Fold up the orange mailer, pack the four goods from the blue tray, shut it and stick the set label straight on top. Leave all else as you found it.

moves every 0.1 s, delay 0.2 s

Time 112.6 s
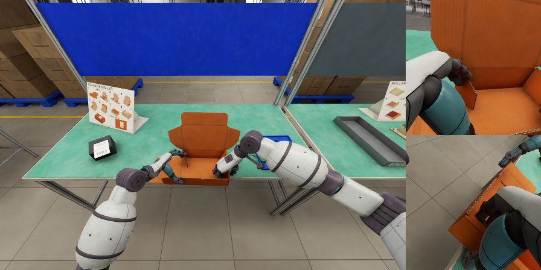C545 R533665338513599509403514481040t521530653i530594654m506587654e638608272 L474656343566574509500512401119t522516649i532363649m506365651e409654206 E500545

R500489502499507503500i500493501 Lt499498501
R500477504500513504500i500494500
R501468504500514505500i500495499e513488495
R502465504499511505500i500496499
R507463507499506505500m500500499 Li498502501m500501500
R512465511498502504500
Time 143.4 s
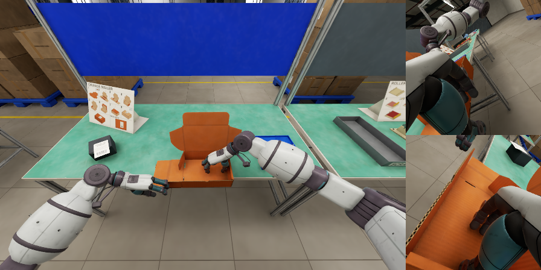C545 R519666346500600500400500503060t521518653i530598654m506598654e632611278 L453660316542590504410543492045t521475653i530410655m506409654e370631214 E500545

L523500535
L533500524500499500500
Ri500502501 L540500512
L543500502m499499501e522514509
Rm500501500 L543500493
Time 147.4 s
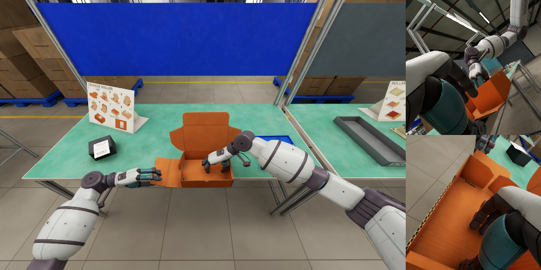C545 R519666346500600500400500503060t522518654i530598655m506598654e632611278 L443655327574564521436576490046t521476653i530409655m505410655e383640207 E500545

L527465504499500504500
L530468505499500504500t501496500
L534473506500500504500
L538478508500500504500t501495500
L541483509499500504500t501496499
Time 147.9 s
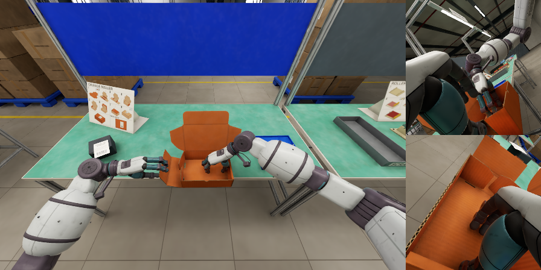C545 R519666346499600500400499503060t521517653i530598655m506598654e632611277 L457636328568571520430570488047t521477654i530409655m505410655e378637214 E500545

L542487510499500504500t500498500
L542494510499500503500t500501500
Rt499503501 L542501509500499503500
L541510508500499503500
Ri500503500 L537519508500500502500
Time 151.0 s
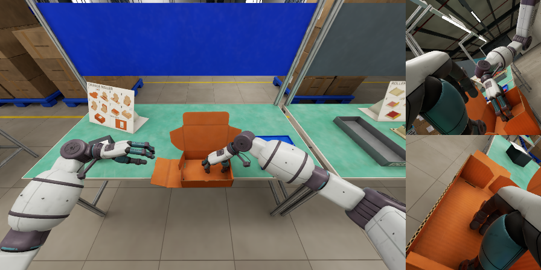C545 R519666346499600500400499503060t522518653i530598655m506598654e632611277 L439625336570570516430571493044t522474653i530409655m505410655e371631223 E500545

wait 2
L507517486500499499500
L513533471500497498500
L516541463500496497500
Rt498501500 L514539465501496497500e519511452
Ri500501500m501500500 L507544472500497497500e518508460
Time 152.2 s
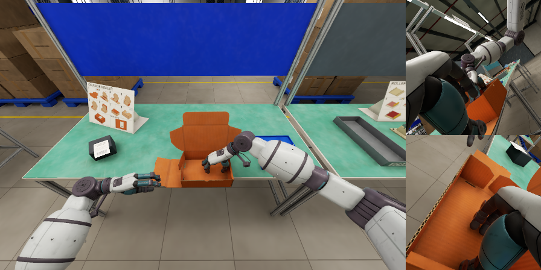C545 R519666346500600500400500503060t521518653i530598654m506598654e632611278 L443657318574564522437577490044t522474653i530409655m505410655e386641199 E500545

L513479525
L519467510499500502500e492496509
L523462502e491495503
L526462502500500501500
L530466504500500501500
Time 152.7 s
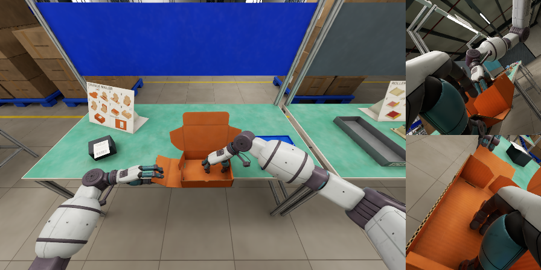C545 R519666346500600500400500503060t521518653i530598654m505598654e632611277 L447651328574564521436576490045t522475653i530409655m505410655e384641208 E500545

Rm501501500 L534470505500500501500
Ri500501501 L538476506
L540481508
Rt499502500 L542488509500500498500t500497499
L542493510500500496500
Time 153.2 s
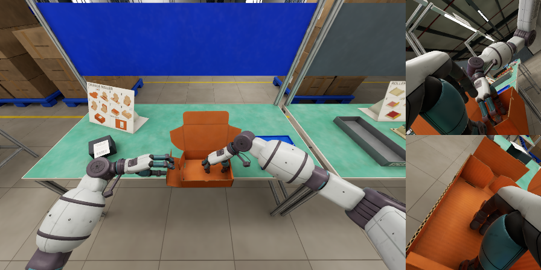C545 R519666346500600500400500503060t521517653i530598655m506599654e632611278 L465634330572566521434575490047t521477654i530409655m505410655e385642216 E500545

L540500510501500494500t500499500
L536505510501500493500t500501500
L522505507
L508502504
Ri500501500
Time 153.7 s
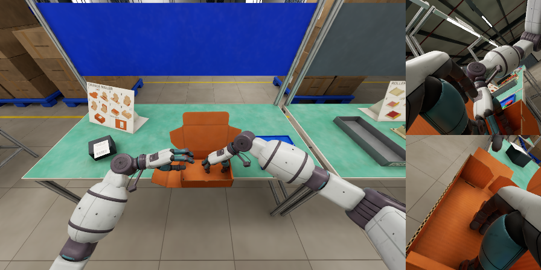C545 R519666346499600500400499503060t521518653i530598655m506599654e632611277 L486632334577560521441580491044t522474653i530409655m505410655e397649222 E500545

hold
hold
hold
L477507509499501512500
L455512516497503525500
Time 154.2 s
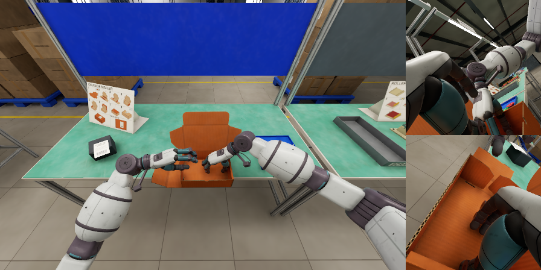C545 R519666346499600500400499503060t521518653i530598655m506599654e632611277 L487632335577560521441580491045t521475653i530409655m505410655e398649222 E500545

L444513521496504530500
L448516521496504531500
L461519520496503531500
L474522520496501530500
L486528518497500527500
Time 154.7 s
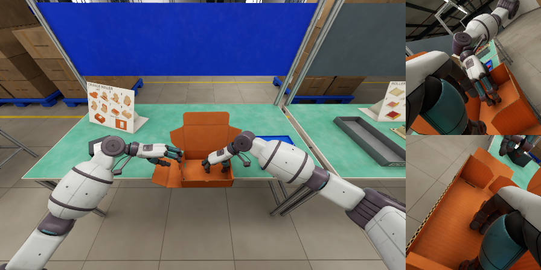C545 R519666346499600500400499503061t521517653i530598655m506599654e632611277 L461642343539591513409540492045t522475653i530409655m505410655e372630240 E500545

L497532515498500521500
Rt499502501i500502500 L514528512499500511500
L529520511500500502500
L538510512501500498500
L541505513501500497500m500499499
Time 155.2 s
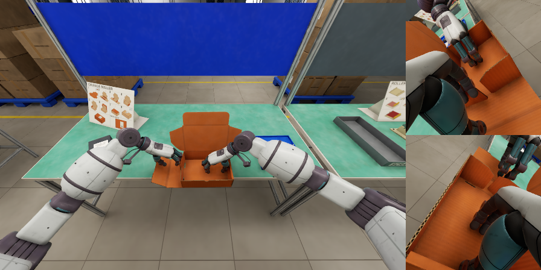C545 R519666346500600500400500503060t521518653i530598655m506599654e632611278 L462656350510599510401511491045t522475653i530409655m505410655e375627253 E500545

Ri500501500 L541501516
Rt499501500 L538501516500500499500m501498500
L524500512
Rm500499500
Lm500499500
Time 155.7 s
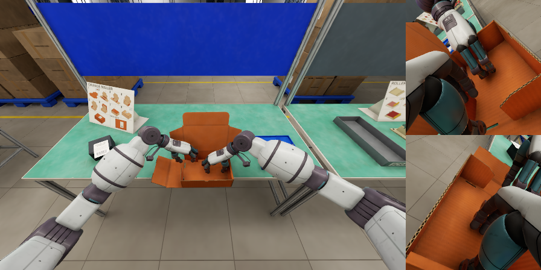C545 R519666346500600500400500503060t521518654i530599654m506599654e631610278 L481657357513599510401514491045t522475653i530409655m506409654e387632264 E500545

Rm499499500 L497501500500500499500
L487501496
Rt499500499 L475501492m499500500
L469501489m499501500
Ri501500500 L468502489
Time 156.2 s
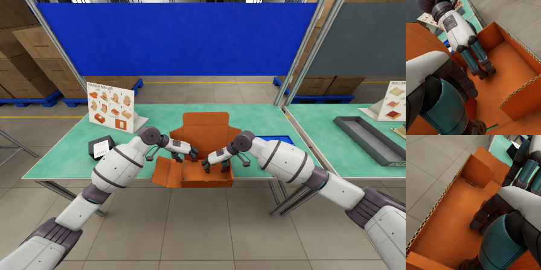C545 R519666346500600500400500503060t521518653i530599654m505598654e631610278 L475656355513599510401514491046t522475653i530409655m506408654e383631260 E500545

Rm500500501 L468500490
Ri501500501 L468495488500500498500
Ri500501501 L462481482500500490500e475491464
Rt499502501m500501501 L456470476501500481500e472490451
L455475475502498477500e473489443
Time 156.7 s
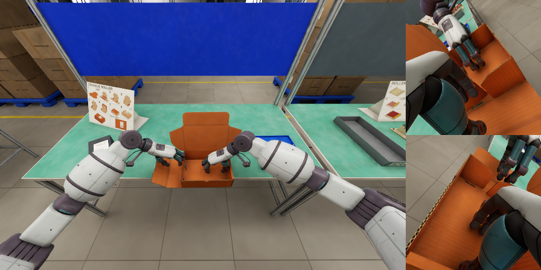C545 R519666346499600500400499503060t521517653i530598655m506597654e632611277 L457652347520597511403521491045t522475653i530409655m505409654e370626246 E500545

L456487477503496476500e484497441
L456497478503494475500
Rm500502500 L454503477503493474500
L457514478504492473500
L465530480505491473500
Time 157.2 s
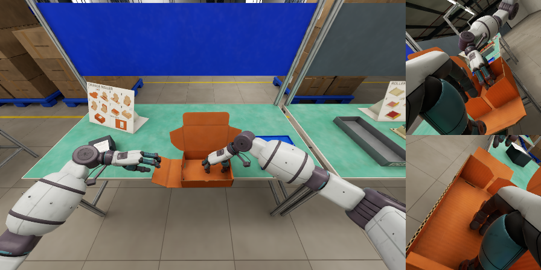C545 R519666346499600500400499503060t521518653i530598655m506598655e632611277 L435644334559578521422562487045t522475653i530409655m505409654e366627215 E500545

Rm501501500 L477545485505491474500
L490554491506492477500
L504557497505494481500e550531501
L518555503504497484500e543525513
L521541505503499489500
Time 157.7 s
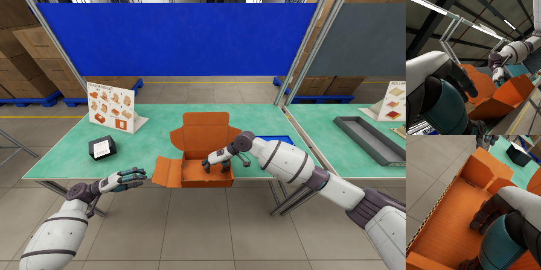C545 R519666346500600500400500503060t521518653i530598655m506599655e632611278 L426664327582543538459590487045t522475653i530409655m505409654e392645202 E500545

L513521503
Rm499500500
Ri500501500
Rm499499500
hold
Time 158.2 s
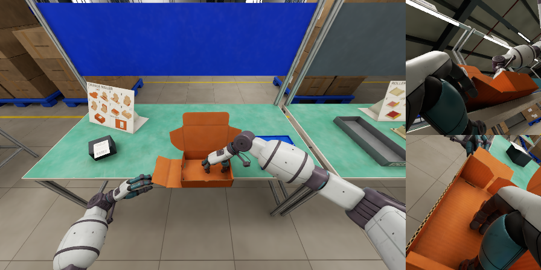C545 R519666346500600500400500503060t521518653i530598655m506599655e632611278 L431674328586533540468594489045t522475653i530409655m505409654e400650206 E500545

L503501502
L516499502501500497500
L529495502502500493500
L533488503503500491500
Rt500501500m500499500 L531480503503500492500e520507498
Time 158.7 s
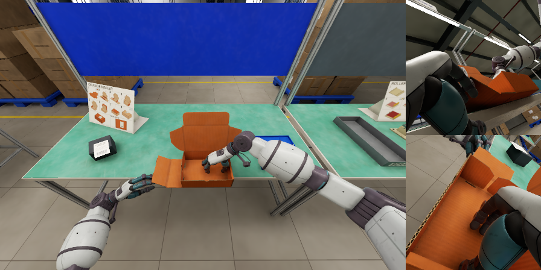C545 R519666346500600500400500503060t521518653i530598655m506599654e632611278 L438673328587529540473596490045t522475653i530409655m505409654e405652206 E500545

L530476504502502495500
L530477506500504499500
L531477509498506505500
L532476513497508512500
Rt499502500 L532475515496510518500i500499500e467489520
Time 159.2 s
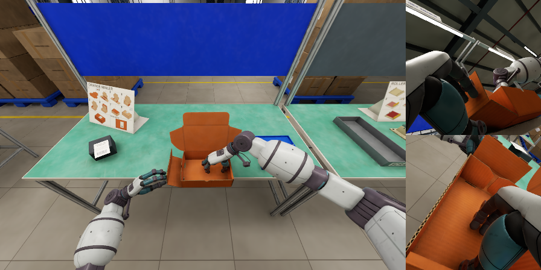C545 R519666346500600500400500503060t521517653i530598655m506598654e632611278 L454660330590524536477597493045t522475653i530410655m505409654e410654206 E500545

L531476516495510521500e459484527
L530480515495509523500
L530485512496508524500
L528493508497505525500
L525499505498502526500
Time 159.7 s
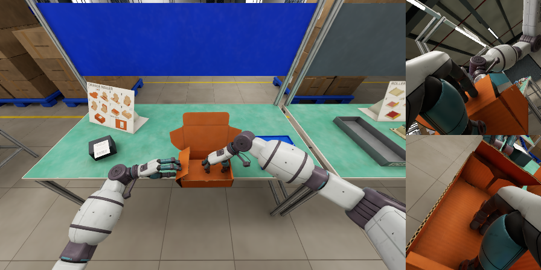C545 R519666346500600500400500503060t521518653i530598655m506598654e632611278 L470650336579559517441580493045t522475653i530409655m505409654e391646222 E500545

L518505502498500526500
L513509502498499526500
L510513502497500526500
L509515502497501526500
L508515502497504525500
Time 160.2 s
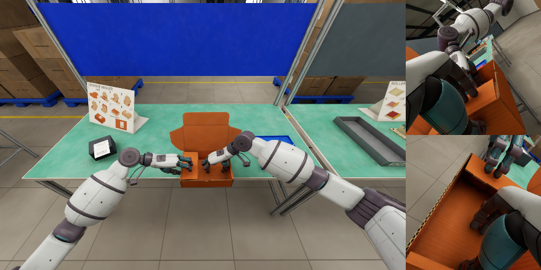C545 R519666346500600500400500503060t521518653i530598654m506598654e632611278 L478654337542590513410543492046t521475653i530409655m505409654e378635237 E500545

Rm501500500 L506513501496507523500m501500500
L503508501496506514500i500501500
L501504502498502505500
Lm500501500
Rt499501500 L499501501
